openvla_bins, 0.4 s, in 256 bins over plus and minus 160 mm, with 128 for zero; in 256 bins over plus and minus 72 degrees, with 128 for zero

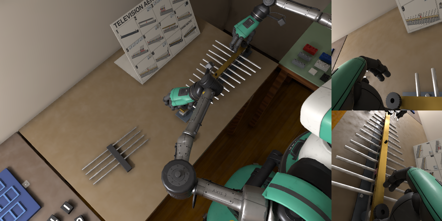R 342 -292 1243, 0 49 87, -85 46 -26, 63, tips 15 6 124, 23 84 126, 6 84 125, -10 40 66, -21 39 60. L 55 -23 1094, 0 48 88, 97 21 -12, 63, tips 15 -6 124, 24 -84 125, 6 -84 125, -10 -41 66, -22 -39 60. Base. Camera 1835, 0 -48 -87

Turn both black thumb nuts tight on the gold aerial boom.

122 137 123 128 128 128 142 128 130 128 128 128 128 128 128 128 128 128 128 128 128 128 117 130 127 128 128 128 143 127 126 128 128 128 128 128 128 128 128 128 128 128 128 128 128 128 128
